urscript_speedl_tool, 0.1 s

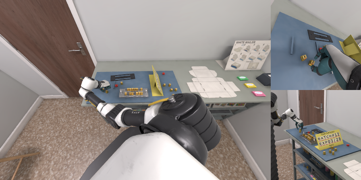R -263 638 487, 0 100 -1, 50 1 86, 14, tips 15 26 124, 15 67 125, 7 43 74, -10 40 66, -22 39 60. Base. Head -46 53. Camera 1548, 0 80 60, 100 0 0

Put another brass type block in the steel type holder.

speedl(in_tool([0.000, 0.000, 0.000, 0.00, 0.00, 0.00]), a=5)
rq_move(219)
set_thumb([0.000, 0.000, 0.000])
set_index([0.000, 0.000, 0.000])
set_middle([0.000, 0.000, 0.000])
set_ring([0.000, 0.000, 0.000])
set_little([0.000, 0.000, 0.000])
set_base([0.000, 0.000, 0.00])
set_head([0.00, 0.00])
